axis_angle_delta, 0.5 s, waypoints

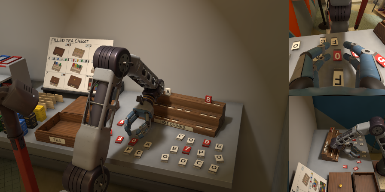R 618 -58 829, -86 10 -49, 11 99 -1, 33, tips 18 -25 147, 18 25 147, -18 25 147, -18 -25 147. Base. Camera -333 -499 1510, 83 34 -44, 35 -94 -6

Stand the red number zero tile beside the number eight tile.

position: 0.1 0.0 -2.2; rotation: 0.81 -0.09 -0.58 0.9; gripper: 3.3; thumb: 0.0 0.0 0.0; index: 0.0 0.0 0.0; middle: 0.0 0.0 0.0; ring: 0.0 0.0 0.0
base: 0.0 0.0 0.0
